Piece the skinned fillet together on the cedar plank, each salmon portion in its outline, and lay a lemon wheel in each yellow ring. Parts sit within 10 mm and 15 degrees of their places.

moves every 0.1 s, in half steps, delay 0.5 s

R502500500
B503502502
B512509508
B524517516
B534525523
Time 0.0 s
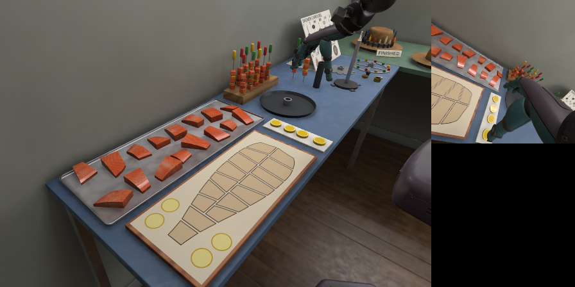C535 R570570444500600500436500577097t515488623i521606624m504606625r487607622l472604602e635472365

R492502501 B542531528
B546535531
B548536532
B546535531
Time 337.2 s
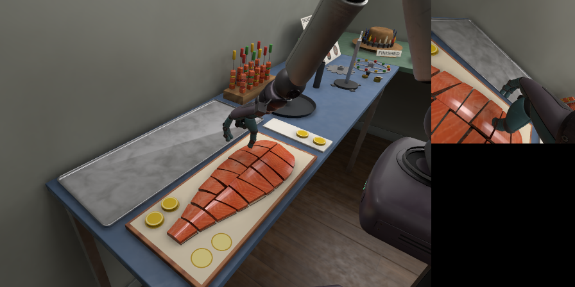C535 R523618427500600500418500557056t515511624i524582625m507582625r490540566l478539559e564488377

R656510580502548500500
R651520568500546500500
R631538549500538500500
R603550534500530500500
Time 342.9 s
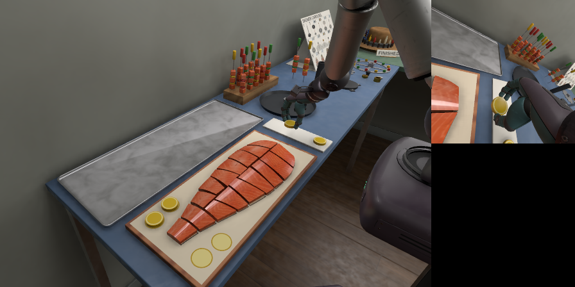C535 R566622460499600502459498591039t515520624i524574625m506573625r490542559l478541553e568493395

R385500364498452502500e479494433
R391500359498452502500
R400498354500454500500
R407498346500454500500
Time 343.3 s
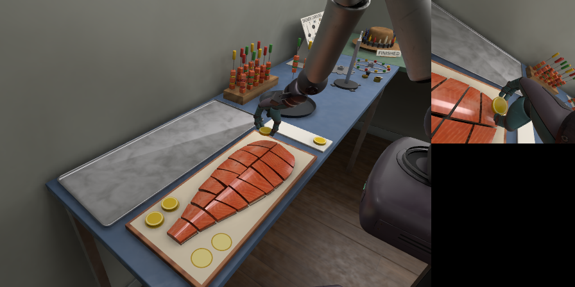C535 R541621443499600502437498577039t515520624i524574625m506573625r490542559l478541553e562491383

R416498341500452502500
R426498339500452502500t501506500i500497500
R434498335500454502500e493498435
R445498331500454500500e498500431
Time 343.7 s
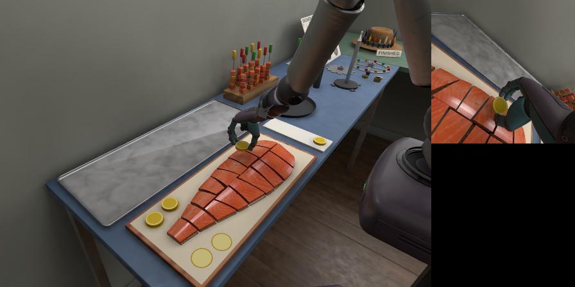C535 R521621421499600501418499557039t515520624i524574625m506573625r490542559l478541553e559490371

R453498328498454500500e500500434
R465498327498454500500
R475498330498456500500
R486506343500460502500
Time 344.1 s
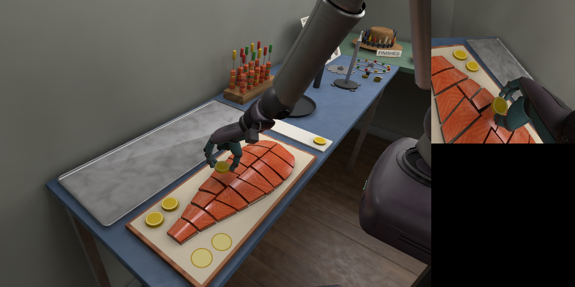C535 R506621395499600501406498533038t515520624i524574625m506573625r490542559l478541553e557489360

R493518366500466502500
R501528401500474502500
R503532442
R503528474
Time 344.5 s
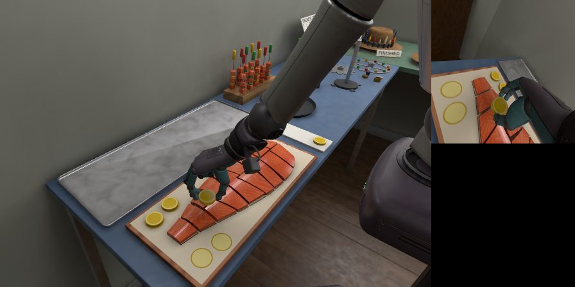C535 R497621366499600500400499507038t515521625i524573626m506573625r490542559l478541553e557489349

hold
hold
hold
hold
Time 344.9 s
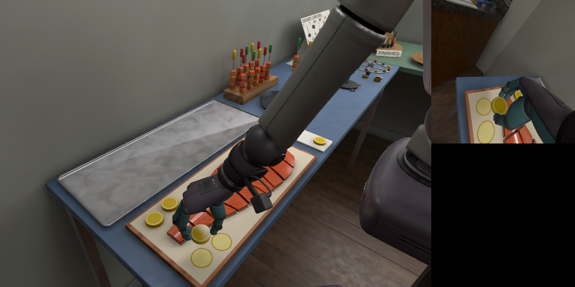C535 R495623343498600500401498486038t515521625i524573626m506573625r490542559l478541553e556491339

hold
hold
R504498500
R506498503
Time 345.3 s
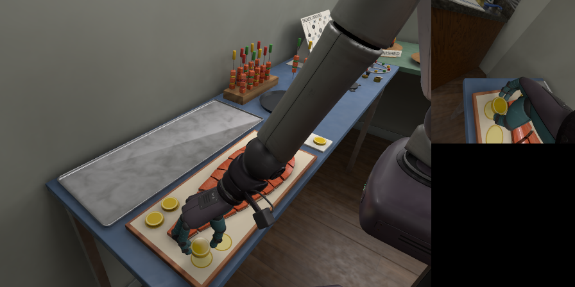C535 R495627339498600500401498483038t515521625i524573626m506573625r490542559l478541553e554494336

hold
hold
R502498500
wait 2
R502518498
R504538498
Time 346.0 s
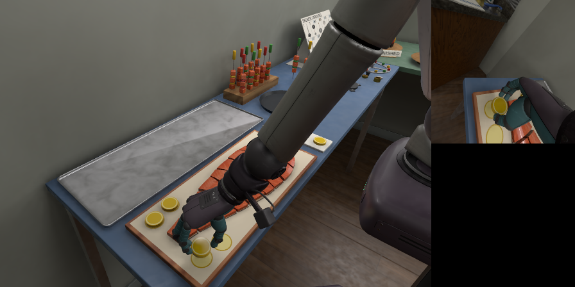C535 R495627340498600500401498484038t515521625i524573626m506573625r490542559l478541553e554494337

R504548498
R502542500
R502528502
R502514502500500500500
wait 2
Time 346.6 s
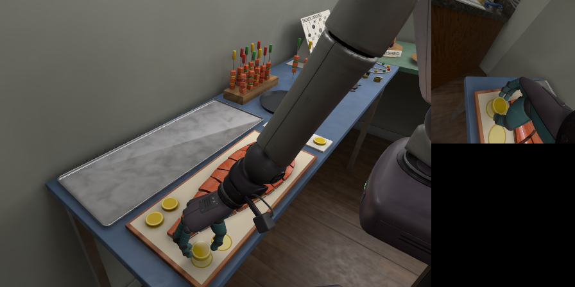C535 R495630339498600500401498484038t515521625i524573626m506573625r490542559l478541553e552496335

R504498500t501504499i499498499m500498500
R504494500t500501500i500499500m500499500
R504476500t500499500i500501500m500501500
R502456502t500497500i500503500m500503500
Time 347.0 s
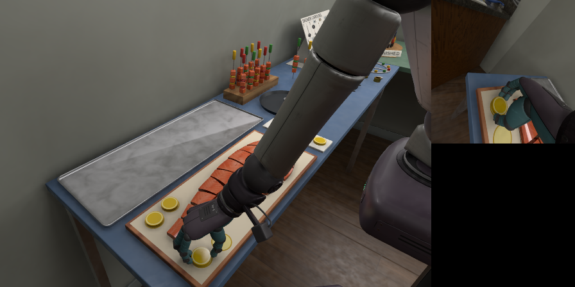C535 R495635339498600500401498483038t515521625i524573626m506573625r490542559l478541553e548501333

R504438517500504500500t500495500i500505500m500505500
R510432539500510500500t500492500i500507500m500508500r500500502l500500502e548448538
R521438579500520500500t500494500m500505500r500500503l500500503e545452547
R533452618500530500500t500497500r500500504l500498505e538460555
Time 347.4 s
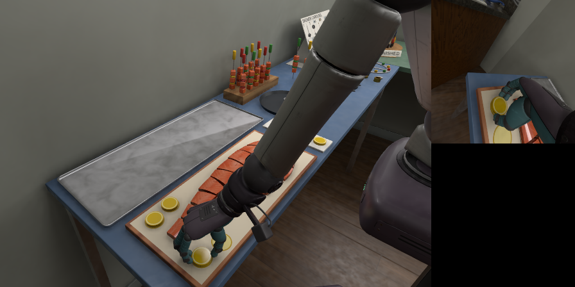C535 R495635340498600500401498483039t515520625i524574626m506573625r490542559l478541553e548500334

R547472648500538500500l501498503e524474557
R560486662500542500500r500500502l501499503e512484556
R572494663500546500500r500500502e506492553
R580498662500548500500l500500501e502494553
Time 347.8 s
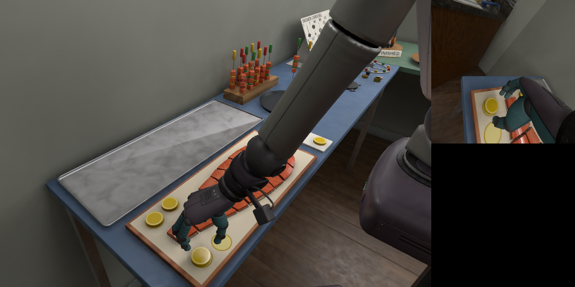C535 R496625343498600500401498487052t515513625i524580626m506580625r490541560l478541554e554494338

R591498657500550500500r500499501e502498553
R597500652500550500500r500499501e502500555
R606500647500550500500e504500557
R612500644500552500500e503502561
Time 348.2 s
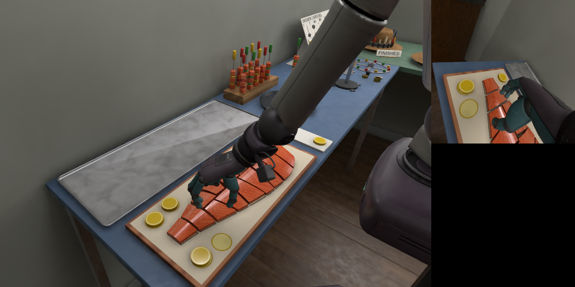C535 R503621367498600500400498508055t515512625i524582626m506581625r490541564l479539559e559488347

R619498638500554498500e505504563
R623498635500554498500e507504565
R628498629502554498500e510506568
R633498624502554500500e514510570
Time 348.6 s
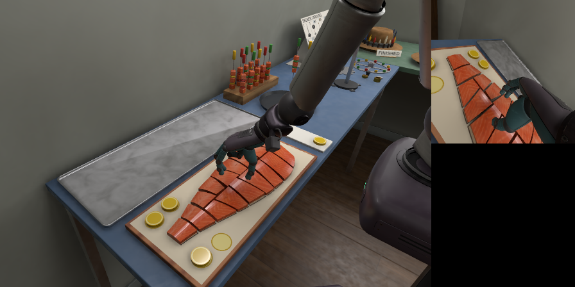C535 R517620393498600500407498536055t515512625i524582626m506581625r490541565l479539559e559487357

R639498619502554500500e518510573
R644500613500554500500e520512575
R649500606500554500500
R652500598500554500500
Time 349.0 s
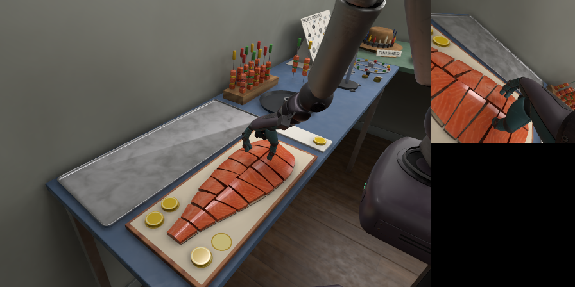C535 R537620417499600500422499562055t515512625i524582626m506581625r490540566l479539559e560488367

R655502586500552498500
R653508574500548498500
R634522558502540498500
R608534543502532500500e502550575
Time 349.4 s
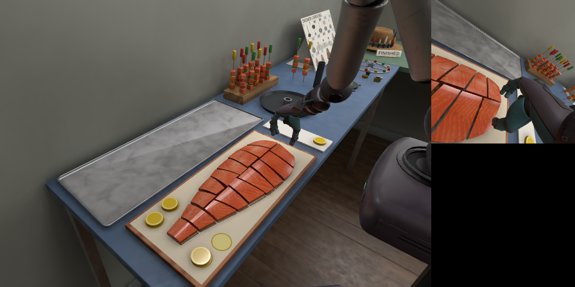C535 R559620437499600501445499583055t515512625i524582626m506581625r490540566l479539559e563489380

R570540524500520500500
R537538510500512500500
R516526502
hold
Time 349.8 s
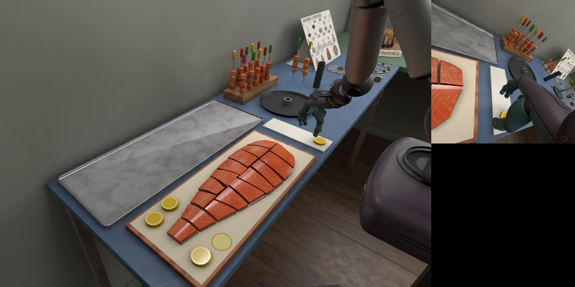C535 R584621451499600501471499596055t515512625i524582626m506581625r490540566l479539559e569492393

hold
hold
hold
hold
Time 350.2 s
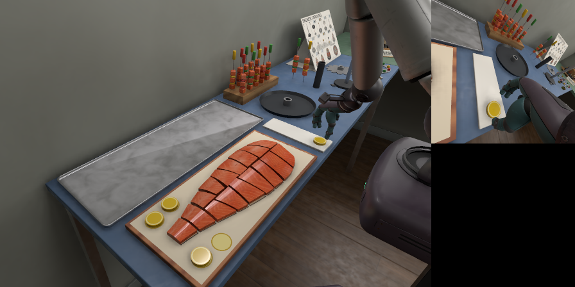C535 R596628456499600501483499599055t515512625i524582626m506581625r490540566l479539559e569499404

hold
R498498498
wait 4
R504518502m500501500
R506534505
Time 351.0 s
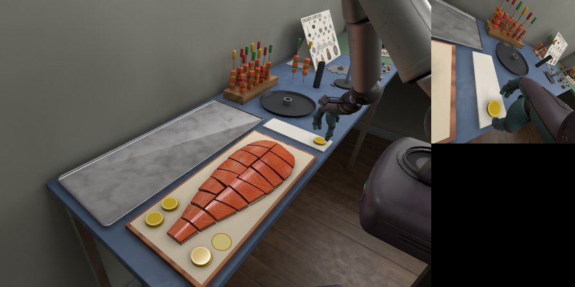C535 R596629456500600501483499599055t515512625i524582626m506581625r490540566l479539559e568501405

R506540505
R504534500
R502526498
R502520498
hold
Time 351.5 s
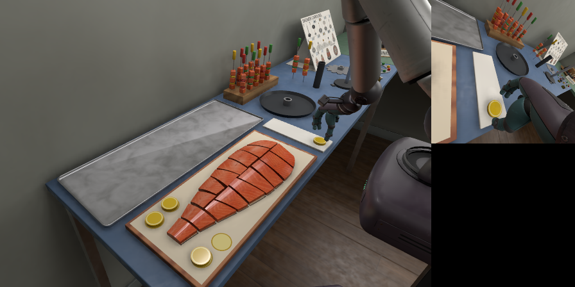C535 R596629456500600501483499599055t515512625i524582626m506581625r490540566l479539559e567502405

hold
hold
Rt500505500i500494500m500494500
Rt500501500i500499500m500499500
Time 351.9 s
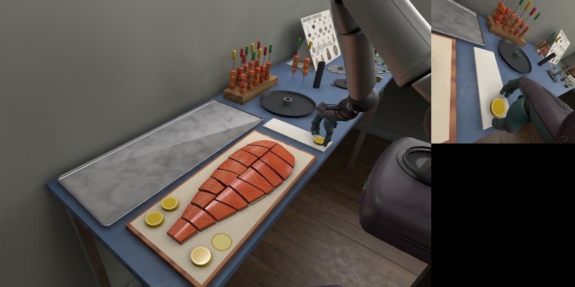C535 R596635456500600501483499599056t515512625i524582626m506582625r490540566l479539559e565508410

Rt500506499i500498499m500498499r500500499l500500499
Rt500508499i500498499m500498499r500500497l501500497
hold
Ri500497500m500497500r500500497l501500497
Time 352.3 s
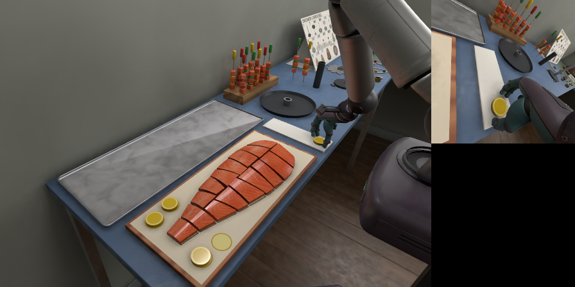C535 R596637456500600501483499599056t515512625i524582626m506582625r490540566l479539559e565509411

Rt500504500m500498500r500500497l500500498
Rt500504500i500498500m500498500l500501498
Rt500504500i500498500m500498500r500501498
Rt500504500i500498500m500498500l500501499
Ri500498500m500498500l500501499
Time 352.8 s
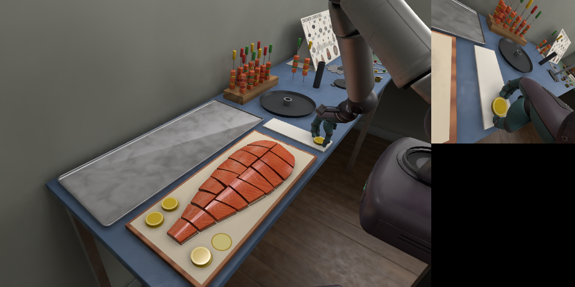C535 R596637456500600501483499599046t515517624i524577625m506577624r490540563l479539557e565509411

Rt500505499i500498500m500498500r499501499
Ri499498500m500498500
Ri499498500m500498500
hold
Rt501505500m500498500
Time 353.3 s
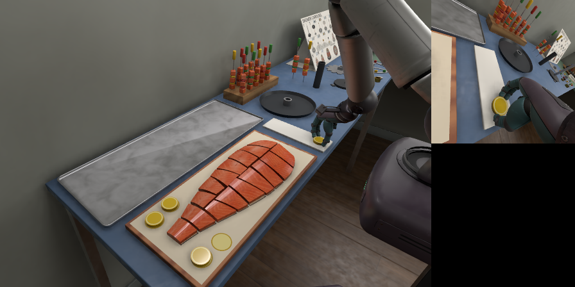C535 R596637456500600501483499599040t515519624i524574625m506574625r490541559l479541554e565509411

Ri500498500
Rm500498500
R502496498
R500478498
R494456497502498500500t500506499i500497499m500497499
R467434492502490500500
R433422486500482500500e512418417
R390428473500472500500
R359444462500464500500
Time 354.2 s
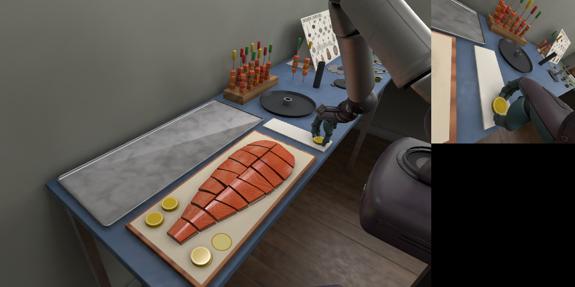C535 R596636456500600501483499599039t515520624i523574625m506574625r490542559l478541554e565509411

R343468446500458500500
R339484431500456500500
R340494417500456500500e465486417
R346496406500456500500e465492417
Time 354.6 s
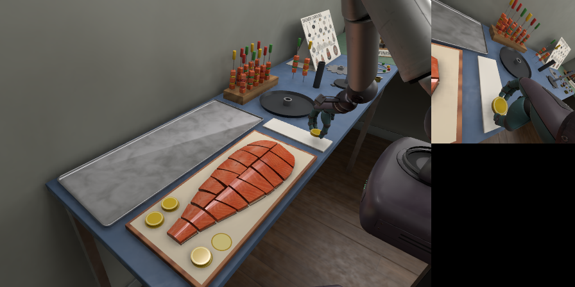C535 R589626455499600502477498597038t515521624i524573625m506573625r490542559l478541554e567500403

R353498395500456500500e467494418
R362498386500454500500e473494420
R369500376500454502500e479496419
R378500367500454502500e485496420
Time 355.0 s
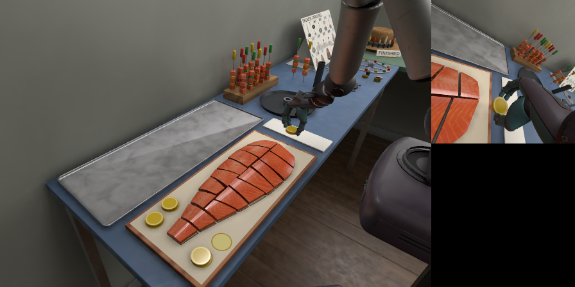C535 R563621446499600502455498589038t515521624i524573625m506573625r490542559l478541554e564491387

R389500358500456502500e491496418
R400498350498456500500e495494417
R413498343498456500500e500496415
R424498336500454500500e506496416
